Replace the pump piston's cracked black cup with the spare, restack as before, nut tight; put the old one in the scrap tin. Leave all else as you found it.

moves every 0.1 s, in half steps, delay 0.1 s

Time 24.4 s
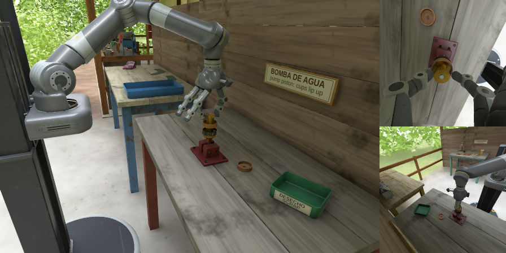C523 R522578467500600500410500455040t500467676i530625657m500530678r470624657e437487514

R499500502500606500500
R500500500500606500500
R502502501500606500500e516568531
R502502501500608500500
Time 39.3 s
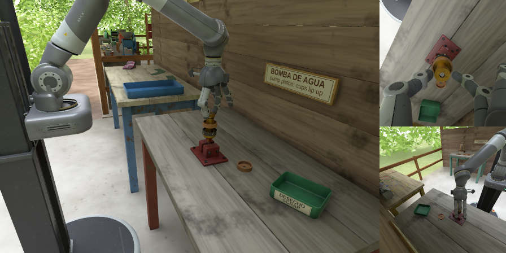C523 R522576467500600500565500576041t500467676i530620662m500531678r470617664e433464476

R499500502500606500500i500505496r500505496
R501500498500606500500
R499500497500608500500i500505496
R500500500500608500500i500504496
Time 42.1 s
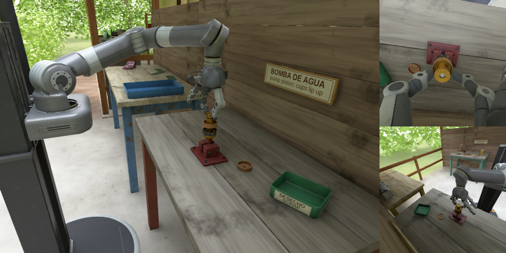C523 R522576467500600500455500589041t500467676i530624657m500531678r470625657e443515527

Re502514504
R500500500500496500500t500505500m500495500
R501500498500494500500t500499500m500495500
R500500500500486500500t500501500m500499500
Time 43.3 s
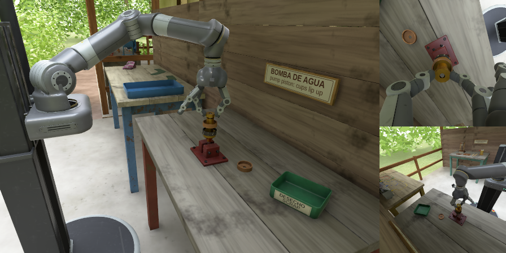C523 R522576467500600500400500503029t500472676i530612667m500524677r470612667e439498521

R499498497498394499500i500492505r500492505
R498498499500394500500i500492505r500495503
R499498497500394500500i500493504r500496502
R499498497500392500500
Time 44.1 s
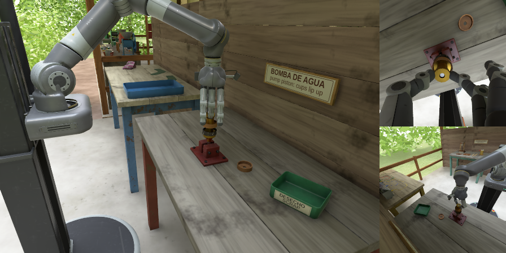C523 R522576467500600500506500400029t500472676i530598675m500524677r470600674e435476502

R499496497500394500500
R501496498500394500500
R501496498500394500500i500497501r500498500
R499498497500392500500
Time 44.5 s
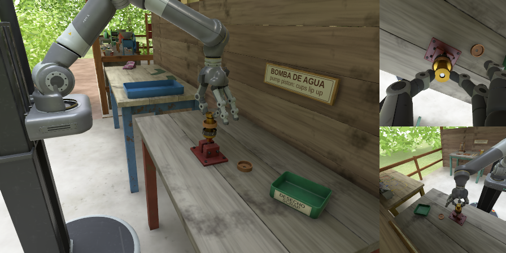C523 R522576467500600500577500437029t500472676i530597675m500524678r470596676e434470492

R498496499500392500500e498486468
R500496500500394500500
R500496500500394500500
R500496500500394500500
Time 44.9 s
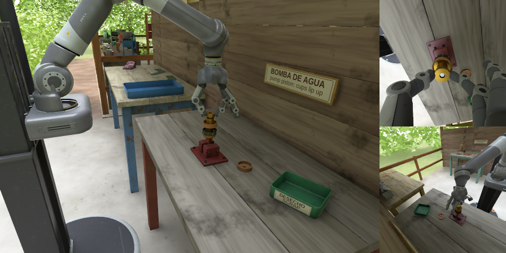C523 R522576467500600500599500515029t500472676i530595676m500524678r470595676e433466484

R500496500500394500500
R500496500500392500500
R498496499500392500500
R498496499500394500500
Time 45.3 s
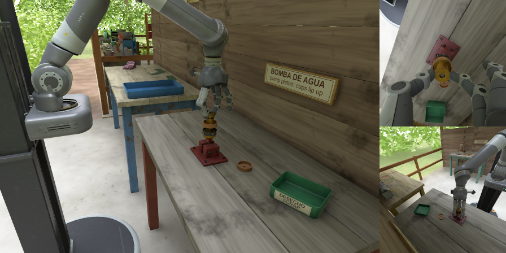C523 R522576467500600500556500583029t500472676i530594676m500524678r470595676e433464476

R498498499499394502500e501498479
R500500500499394502500
R499500502500396500500
R498498499500398500500
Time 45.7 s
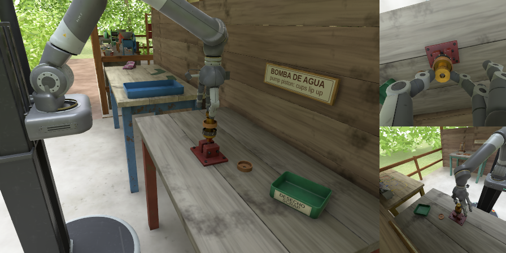C523 R522575467500600499477500597029t500472676i530594676m500524678r470595676e433463470

R498500499500400500500
R499500502500426500500
R498500499500468500500
hold
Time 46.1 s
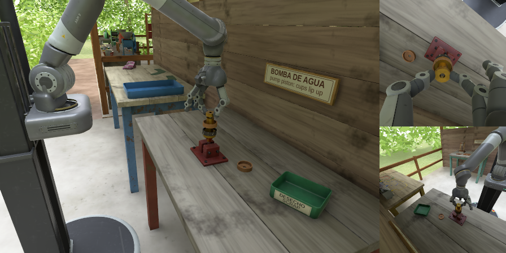C523 R522575467500600499420501559029t500472676i530594676m500524678r470595676e433463465

hold
R500486500
R499472502t500509497m500488496
R496464507500510500500
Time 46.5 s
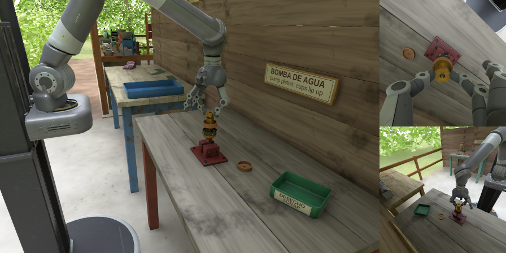C523 R522574467500600500418500557029t500472676i530594676m500524678r470595676e432462465

R492466514500522500500t500508498m500489497
R480486532500536500500
R469510551500550500500
R461534563499562502500t500507498
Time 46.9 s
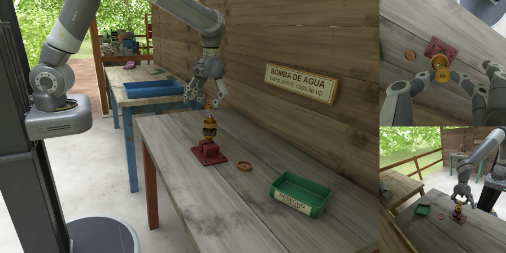C523 R520568471500600500428500570029t500472675i530594676m500525678r470595676e428460467

R459550567500570500500m500489496e489498540
R459564564500574500500e493502545
R460572562502576501500
R464580555500578500500
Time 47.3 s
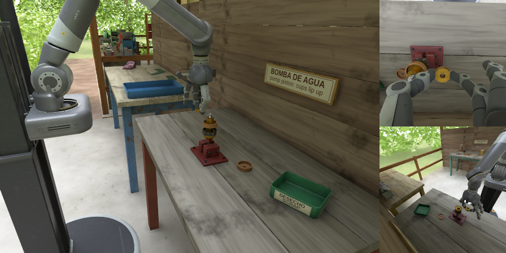C523 R511579485500600499473501596029t500472676i530594676m500525678r470595676e426460475

R469584551500580500500
R473590544501578498500
R476594535501576498500
R484590523500572500500
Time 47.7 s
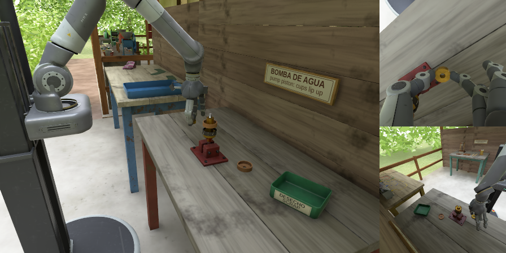C523 R504598497500600499532501595029t500472676i530594676m500525678r470595676e429465486

R491584515500564500500
R496564507501542498500e525534532
R497544501503516499500e517524518
R500526500503504499500e513514506
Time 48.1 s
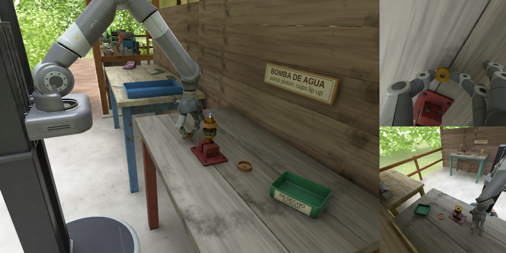C523 R501616501499600499571501570029t500472676i530594676m500525678r470595676e436473496

R501516498
R500506500
hold
hold
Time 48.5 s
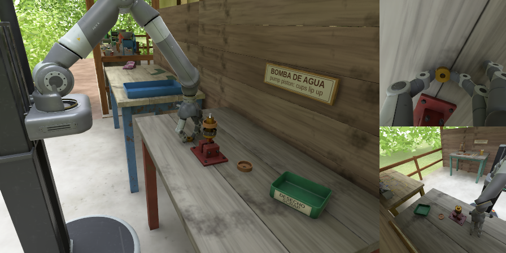C523 R501620500500600500573500569029t500472675i530594676m500525678r470595676e438475496

R500502500t500504499m500494498
Rt500501500m500499500
R500502500500502500500t500499500m500501500
R500498500500504500500t500497500m500502500
R500478500501504498500t500496500m500504500
R500454500501510498500t500492500i500507497m500507500r500507497
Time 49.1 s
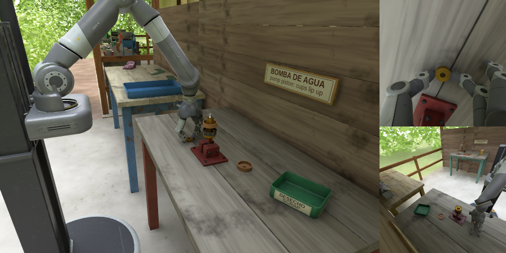C523 R501619500500600500574500568033t500470676i530594676m500527678r470595676e438475497

R499432497501536494500t500485500i500517491m500515500r500518490
R500422496503560488500i500517491r500520489
R501416494506570487500i500516489r500519487
R505416489507574488500i500513490r500513490
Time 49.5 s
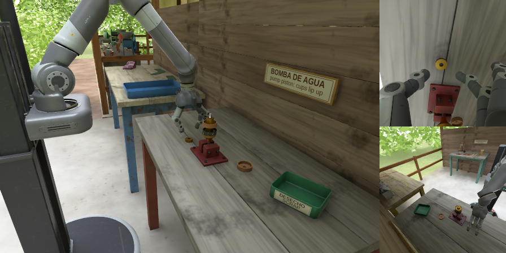C523 R501604500507600501591493540060t500458676i530611668m500541678r470613666e428467496

R508418484509574489500i500511491r500508493
R511420478512574488500i500508494r500505496
R516422470515574488500
R521428461515572488500
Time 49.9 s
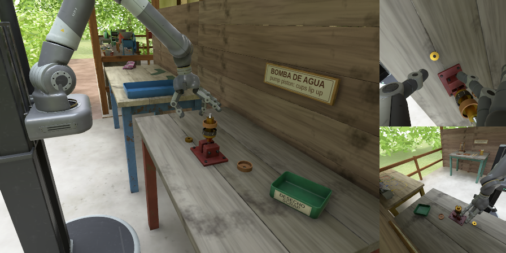C523 R504586496518598503597483483064t500455675i530624658m500543678r470624657e414459493

R526436453516572489500e467486492
R532448444518572490500
R539466437519570488500
R543484430522570487500
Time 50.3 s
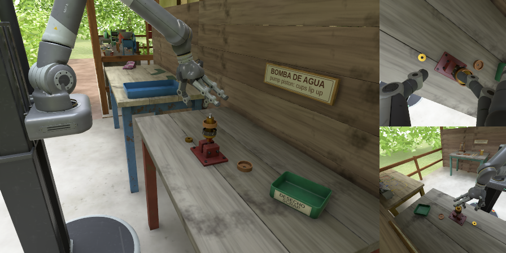C523 R510572485528596503571482432064t500455675i530625657m500543678r470625657e406455490

R541506429523570489500
R538524434523568489500
R529542449523562489500
R518550467521552489500
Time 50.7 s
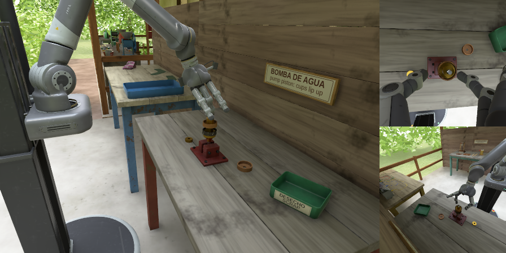C523 R519575470538593503524493403064t500455675i530624657m500543678r470625657e412457491

R508546484511530493500
R501536498
R497526501
R498514499
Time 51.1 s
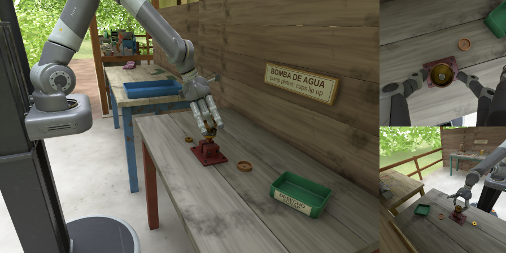C523 R521584467542591502505500400064t500455675i530624657m500543678r470625657e418460491

R500506500
hold
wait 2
Rt500505500m500495500
hold
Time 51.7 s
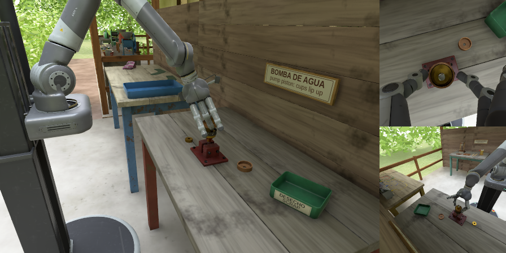C523 R521585467542591502506500400064t500455675i530624657m500543678r470625657e419461491

Rm500495500
Rt500499500m500495500
Rm500495500
Rt500502500m500498500
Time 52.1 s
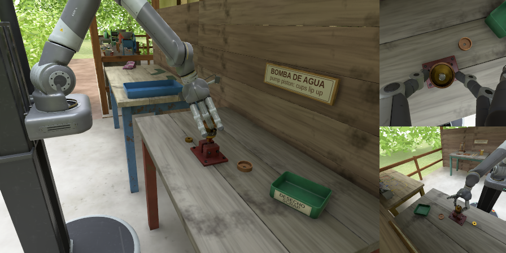C523 R521585467542591502506500400056t500458676i530624657m500537678r470625657e419461491

Rt500506500i500497503m500495499r500495504
Ri500493506r500493506
R500488500t500506499i500492507m500494498r500493506
R500466500i500493506m500494499r500492506
R500450500i500496503m500493499r500492506
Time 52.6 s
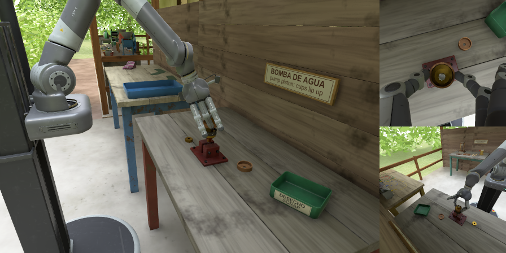C523 R521585467542591502506500400053t500459676i530618663m500536678r470619662e419461491

R498442499i500497502r500492506
R499442497500502500500r500493505
R500442493500504500500i500497502r500496503
R498452480500506500500i500496503r500499501
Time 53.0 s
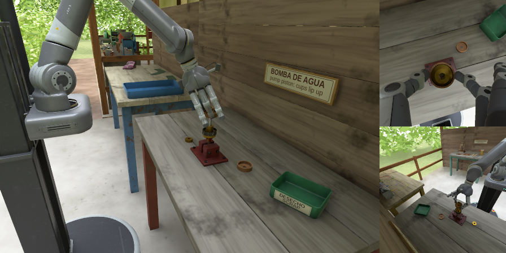C523 R521573466542591502505500400053t500459676i530613667m500536678r470609669e412457490

R497468463500506500500
R496494441500508500500i500498501r500502498
R493522423500510500500i500501499r500503497
R493544416500512500500i500501499r500503498e539510486
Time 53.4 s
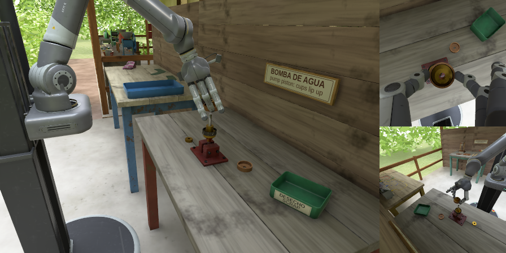C523 R520566458542591500500500400053t500459676i530609669m500536678r470609670e409456488

R493556419500512500500i500498501r500497502
R494566426500512500500
R493572428500512500500i500496502r500499500
R493576435498512499500i500497502r500499500
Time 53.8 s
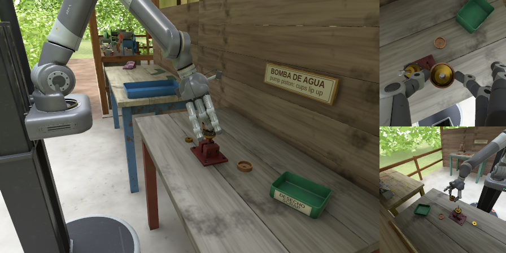C523 R519578441542591497491500400053t500459676i530608670m500536678r470608670e420459484

R493580442498512499500i500496502r500498501
R494586449500512500500r500496502
R494590456500514500500e564538471
R496588467498512499500r500497501e560542475
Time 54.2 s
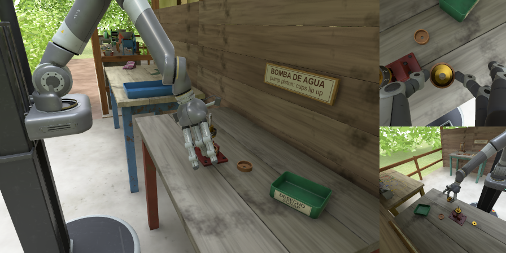C523 R517597427541591493482500402053t500459676i530603672m500536678r470606671e434465477

R497582482498510499500e555542480
R498568492501508498500
R498550499
R499532502
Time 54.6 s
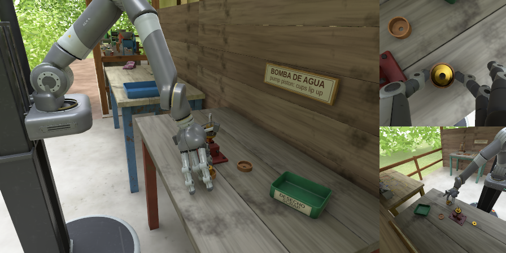C523 R517615422541591490474500403053t500459676i530603672m500536678r470602672e446474472

R501516503
R501508503
R500504500500500500500
hold
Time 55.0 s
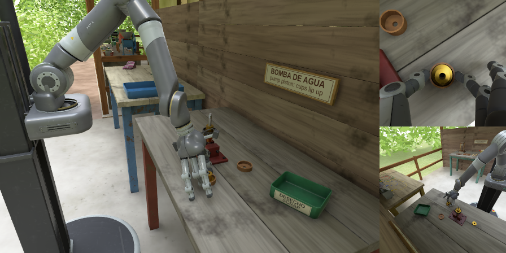C523 R517620422541591489474500403053t500459676i530603672m500536678r470604671e449477472

hold
R500502500t500504500m500495499
R500502500503502499500t500501500m500498500r500500501
Rt500499500m500501500r500501500
R500498500501502498500t500498500m500502500r500499500
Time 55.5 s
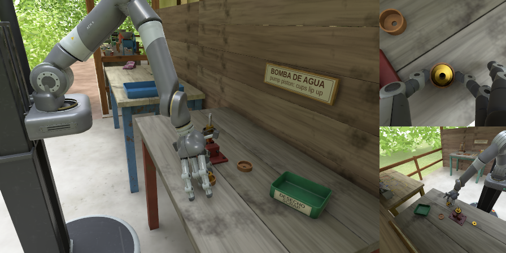C523 R517620422540591488474499404054t500459676i530603672m500536678r470604671e449477473

R500476500t500496500m500503500r500501499
R499448502r500499500
R499420506501494498500t500499500i500506496m500503500r500506497
R502406513501488498500i500514491r500512493
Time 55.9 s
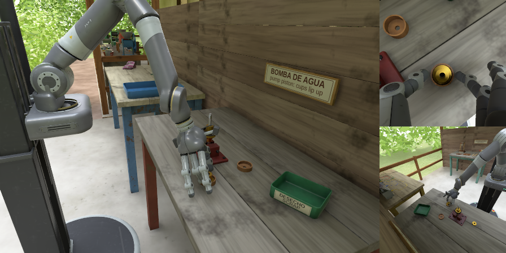C523 R517614422541590488473499404059t500456676i530603672m500539679r470604671e445473472

R503400523501486498500i500515490r500513491
R504400533501486498500i500512491r500512491
R504406547501486498500i500509493r500509493
R505412557498488499500i500506495r500506495
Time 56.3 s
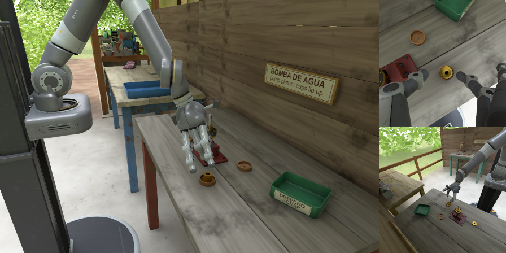C523 R517593427544590493482500402061t500456676i530618662m500541679r470618662e430462475

R508420568498488499500i500504497
R509428578501486498500r500501499
R508440587501486498500e447486526
R509452592499486497500r500501499
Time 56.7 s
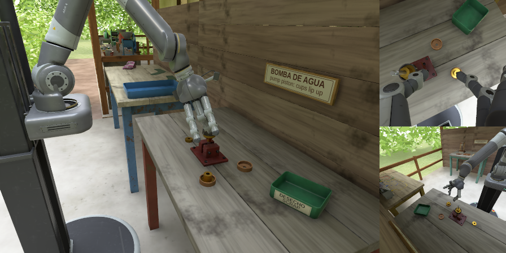C523 R518575442545589497492500400061t500456676i530625657m500541679r470624658e415456480

R510474595499486497500
R508494587501488498500
R506512562500492500500
R503524537500494500500
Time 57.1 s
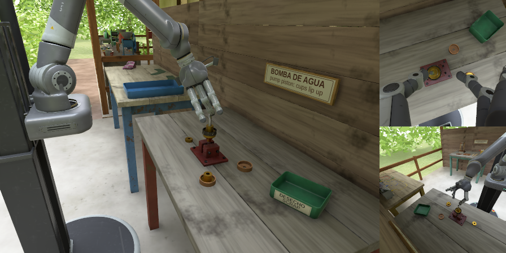C523 R520568461547588501502500400061t500456676i530625657m500541679r470624657e408454485

R501524517501496498500
R501516503501498498500
R500506500
hold
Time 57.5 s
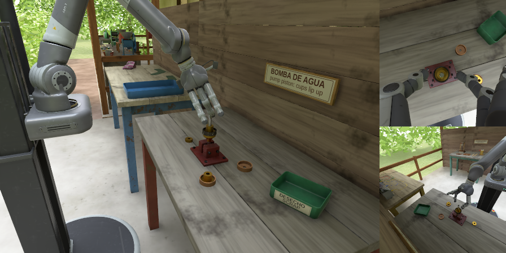C523 R521573467548588502505500400061t500456676i530625657m500541679r470625657e410455487

hold
hold
R500518500t500508500m500494499
R500536500t500511500
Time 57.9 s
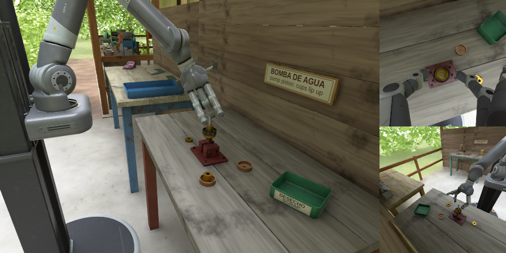C523 R521573467548588502505500400061t500457676i530625657m500541679r470625657e410455486

R500544500500498500500t500505500
R500544500t500505500m500495500
R498542499t500504500
R498538499m500496500
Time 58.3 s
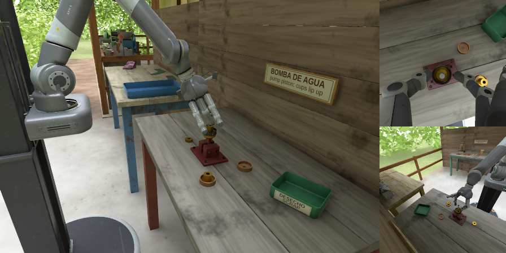C523 R521583467547588503506500400046t500465676i530625657m500534678r470625657e415457486

R500530500m500497500r500499501
R500524500t500505499i500496503m500494499r500494505
R500514500t500502500i500500499m500499500r500500501
Rt500499500r500502499
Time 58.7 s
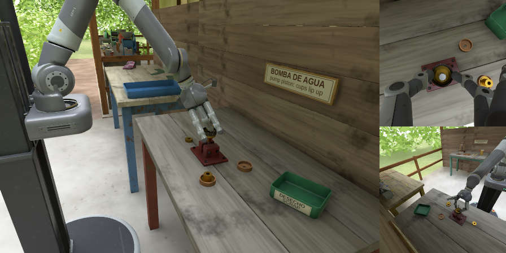C523 R521590467547588503506500400037t500469676i530622659m500529677r470622659e420459484

Ri500503497
Ri500502499
hold
hold
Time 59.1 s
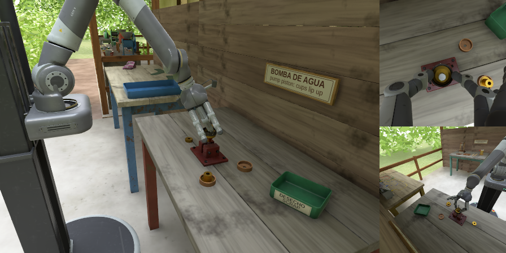C523 R521590467548588503506500400039t500468676i530626656m500530678r470623658e420459484

Rt500508500m500493500
Rt500501500i500499501m500499500
Rt500504499i500498502m500494499r500500499
Rt500505500i500499500m500496500r500502498
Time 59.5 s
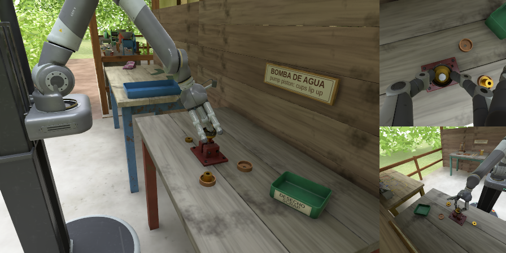C523 R521590467548588503506500400033t500471676i530625657m500527678r470623659e420459484

Rt500504500
Rt500504501m500497501
Rt500498500m500496500
Rt500501500m500499500
Rt500505498i500504497m500494497r500501499
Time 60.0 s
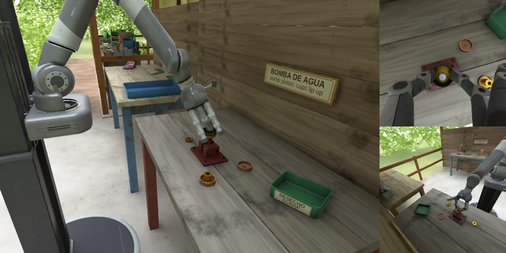C523 R521589467548588503506500400026t500473676i530619662m500522678r470622659e420459484

Rt500510497i500499500m500489496r500497503
R500486500t500510497i500495504m500487496r500493506
R500460500t500510497i500492506m500487496r500491507
R500440500i500492506r500491506
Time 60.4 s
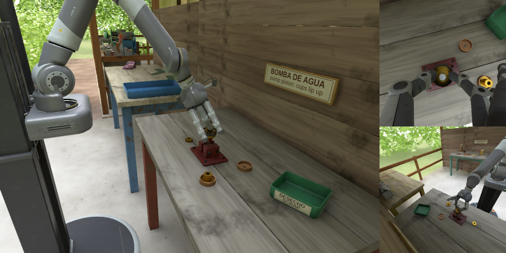C523 R521587467547588503506500400023t500475675i530617664m500522678r470617664e420459484

R498436499i500492505m500486495r500494505
R498434499i500492505r500494504
R500434500i500492505r500492505
R505440496i500492505r500494504
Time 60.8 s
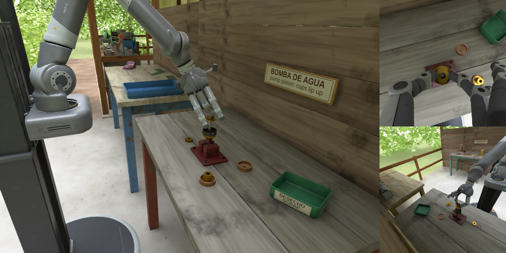C523 R521573467548588503506500400023t500475675i530607670m500521678r470608670e411455485

R513452489500502500500
R530476478500504500500
R548504464499504502500
R561530453500506500500i500499500r500501499
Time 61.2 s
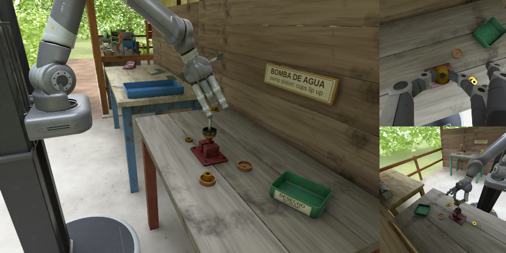C523 R525565463548588502504500400023t500475675i530600674m500521678r470603673e408455485

R566550449500506500500
R561564450500506500500e590548506
R555574456501508498500i500497501r500498501
R549582462499508497500
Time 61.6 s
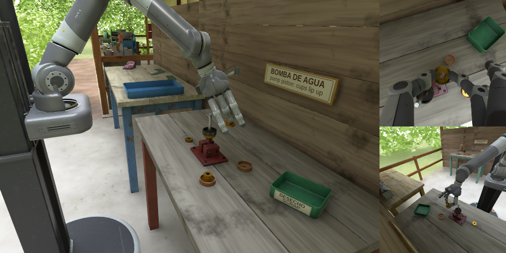C523 R539577452546589500499500400023t500475675i530599675m500521678r470604672e427464488

R542588465499506497500i500496501r500496502
R535590474499506497500
R523588481499506497500
R512574491501506498500r500497501
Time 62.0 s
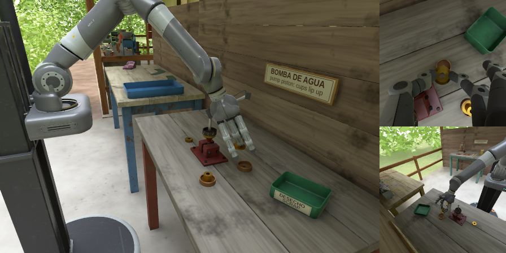C523 R548597446547588497494500400023t500475675i530594676m500521678r470600674e444476485

R505554496
R501534498498502499500
R500520500r500497501
R499510502
